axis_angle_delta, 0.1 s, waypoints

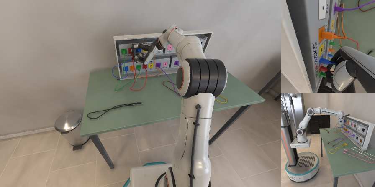R 769 144 237, 36 93 -1, -1 -1 -100, 0, tips 21 56 155, 25 81 158, 9 64 89, -14 61 79, -31 59 72. Base. Camera 20 148 583, 71 -7 -70, -10 -100 0

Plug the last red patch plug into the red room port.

position: 0.8 0.1 0.0; rotation: 0.06 -0.94 0.32 0.6; gripper: 0.1; thumb: 0.8 3.3 -2.3; index: 0.8 -3.6 -2.6; middle: 0.0 0.0 0.0; ring: -0.1 0.0 0.0; little: 0.1 0.0 0.1
base: 0.0 0.0 0.0
